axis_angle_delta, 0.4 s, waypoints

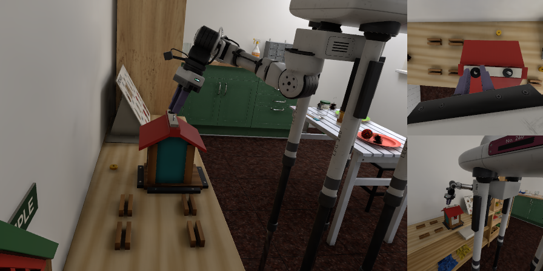R 664 68 266, 36 10 -93, 25 -97 0, 23. Base. Camera 772 977 528, -21 -91 -35, -98 18 11

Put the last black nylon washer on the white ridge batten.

position: -0.1 -0.1 -0.3; gripper: 0.1
base: 0.0 0.0 0.0
